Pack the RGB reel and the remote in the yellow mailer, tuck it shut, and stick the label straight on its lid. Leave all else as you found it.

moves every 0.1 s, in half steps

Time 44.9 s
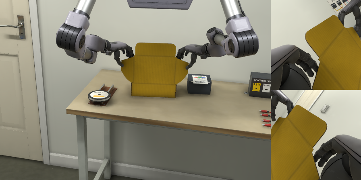C523 R566650679464587534438451560049t515515625i523579626m505579625r486580622l465580609e603594573 L496650682539587530432549445050t515485625i523421625m505421625r486420622l465420610e445595583

R486516505498478500500 L516518503500522498500
R494506506498468502500 L508506504500532500500
R500500508500462502500 L502500506500536500500
R500500506500462500500 L502500506498538500500
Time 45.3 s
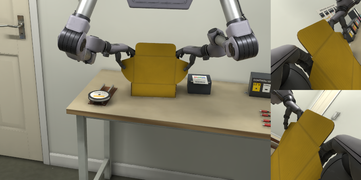C523 R564652680457587525426450546050t516515625i523579626m505579625r486580622l465580609e609599582 L499652682545587522422550461050t516486625i523421625m505421625r486420622l465420610e443600591

R500500508500462500500 L502500508498538500500t499500500
R499500512500462502500t499500500 L501500512500538500500
R499500514500462502500 L503500514500538500500
R497500514500462500500t498500499 L503500512500538500500
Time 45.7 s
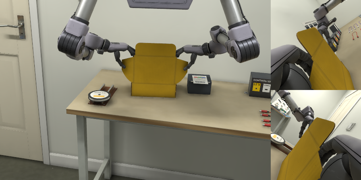C523 R563652681451587512417450523050t517514625i523579626m505579625r486580622l465580609e613605594 L500652684549587508414549484050t516486625i523421625m505421625r486420622l465420610e441606604

R495500514500462500500 L505500514500538498500
R493500514500462500500t497500499 L507500514500540498500
R493500516500462500500 L509500515500540500500t497500500
R491500518500462500500t496500500 L511500515500538500500
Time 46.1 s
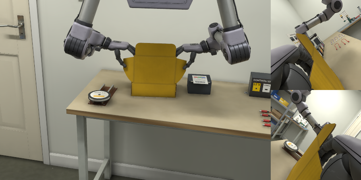C523 R562652683450587498413450499050t517514624i523579626m505579625r486580622l465580609e609612608 L501652686549587493414550510050t516486625i523421625m505421625r486420622l465420610e445612619

R483500521500468500500 L519500519500532498500
R475500525500474500500 L527500524500526498500t497500499
R465498526500484500500t497501500 L539500522500514500500
R457498524 L547500519500506500500t497498499
